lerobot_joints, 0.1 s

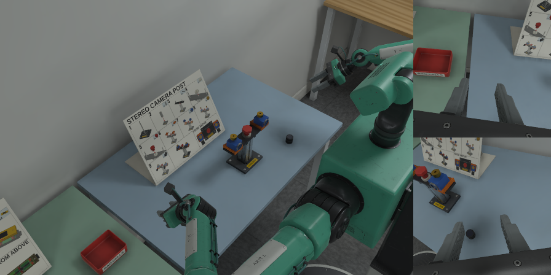R joints 33 105 -56 122 -51 19 -47, 479 -435 264, 61 48 -63, 60 -80 -2, 54. L joints -5 96 -14 136 34 -43 -111, 501 388 257, 74 -7 -67, -9 -100 0, 40. Torso joints 717. Base. Camera -154 943 1444, 46 -53 -71, -75 -66 0
{"right_j1.pos": 33.1, "right_j2.pos": 104.8, "right_j3.pos": -56.2, "right_j4.pos": 122.4, "right_j5.pos": -50.9, "right_j6.pos": 19.4, "right_j7.pos": -47.2, "right_grip.pos": 49, "left_j1.pos": -4.9, "left_j2.pos": 96.0, "left_j3.pos": -14.3, "left_j4.pos": 136.4, "left_j5.pos": 33.5, "left_j6.pos": -43.4, "left_j7.pos": -111.5, "left_grip.pos": 36, "t1.pos": 717.3, "forward.pos": 0.0, "left.pos": 0.0, "turn_left.pos": 0.0}

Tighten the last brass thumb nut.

{"right_j1.pos": 31.5, "right_j2.pos": 103.6, "right_j3.pos": -54.3, "right_j4.pos": 123.2, "right_j5.pos": -46.5, "right_j6.pos": 15.6, "right_j7.pos": -47.2, "right_grip.pos": 49, "left_j1.pos": -4.9, "left_j2.pos": 96.0, "left_j3.pos": -14.2, "left_j4.pos": 136.4, "left_j5.pos": 33.6, "left_j6.pos": -43.4, "left_j7.pos": -111.6, "left_grip.pos": 36, "t1.pos": 717.1, "forward.pos": 0.0, "left.pos": 0.0, "turn_left.pos": 0.0}
